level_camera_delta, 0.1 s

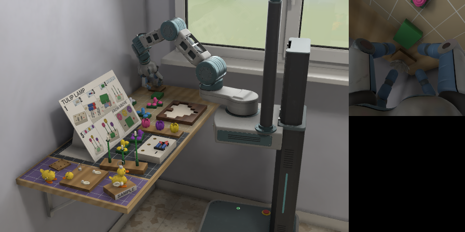R -142 869 2310, 19 89 42, -87 -4 48, 64, tips 0 -43 157, 41 0 157, 0 40 157, -41 0 157. Base. Camera 967, -1 42 91, 100 2 0

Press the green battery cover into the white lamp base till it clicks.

R516511492503485493505t500499501i503500501m500504501r497500501 B500500500
